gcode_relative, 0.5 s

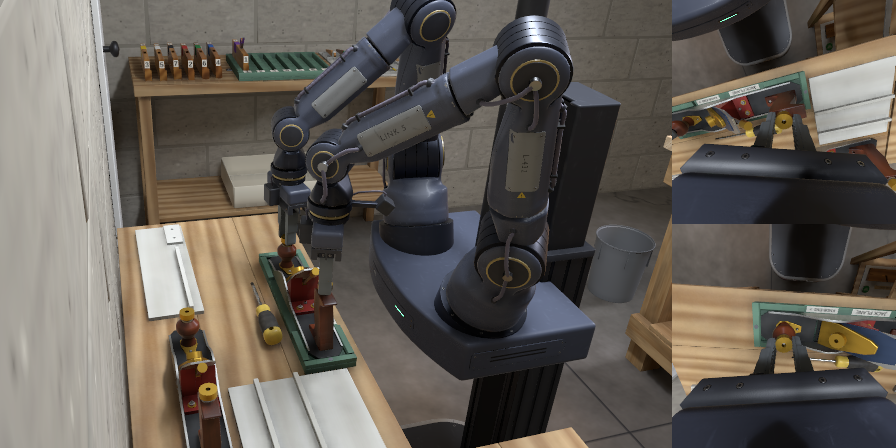R 352 -130 952, 0 0 -100, -15 99 0, 23. L 350 123 1002, 0 0 -100, 33 94 0, 24. Base. Camera 651 1018 1612, -29 -83 -47, -95 30 6

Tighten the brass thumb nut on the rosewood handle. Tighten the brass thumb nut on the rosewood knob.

T1 G91 G1 X0.0 Y0.0 Z0.0 A0.1 B0.0 C-0.3 S38.1
T2 G91 G1 X-0.8 Y0.2 Z0.0 A0.0 B0.0 C-0.2 S39.2
